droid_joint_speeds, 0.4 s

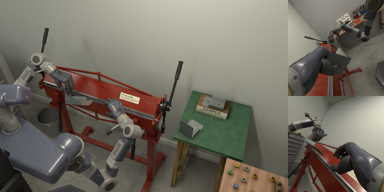R joints 46 27 -15 113 93 -86 -31, 441 -170 950, 34 71 -62, 46 45 77, 30, tips 15 24 125, 21 69 125, 4 69 125, -13 70 122, -28 72 110. L joints 35 73 -44 88 108 -95 -31, 442 78 974, -11 -30 -95, -7 95 -30, 0, tips 17 -41 122, 20 -52 126, 4 -48 125, -12 -45 120, -27 -48 109. Torso joints 408. Base. Camera -338 -725 1945, 66 29 -69, 40 -92 0

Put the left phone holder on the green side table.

[0.23, -0.41, 0.16, 0.26, -0.32, 0.12, -0.04, 0.69, 0.000, 0.000, 0.000, 0.000, 0.000, 0.000, 0.000, 0.000, 0.000, 0.000, 0.000, 0.000, 0.000, 0.000, 0.000, 0.00, 0.00, 0.00, 0.00, 0.00, 0.00, 0.00, 1.00, 0.000, 0.000, 0.000, 0.000, 0.000, 0.000, 0.000, 0.000, 0.000, 0.000, 0.000, 0.000, 0.000, 0.000, 0.000, 0.000, 0.000, 0.000, 0.000]
